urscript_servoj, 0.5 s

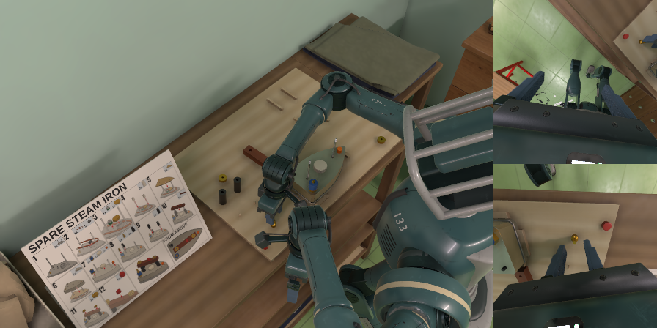R joints 85 26 -93 104 -95 87 -90, 420 -62 70, 0 -1 -100, 21 98 -1, 34. L joints -27 132 54 130 -50 80 -115, 300 187 266, 0 0 -100, 0 -100 0, 110. Torso joints 349. Base. Camera 245 739 1361, 18 -58 -79, -95 -31 0
servoj([1.4880, 0.4589, -1.6192, 1.8087, -1.6654, 1.5133, -1.5775]) # right
rq_move(177) # right
servoj([-0.4635, 2.3023, 0.9353, 2.2696, -0.8758, 1.3925, -2.0094]) # left
rq_move(0) # left
set_torso([0.349])
set_base([0.000, 0.000, 0.0000])

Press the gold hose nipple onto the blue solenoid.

servoj([1.4793, 0.4616, -1.6250, 1.8111, -1.6801, 1.5006, -1.5796]) # right
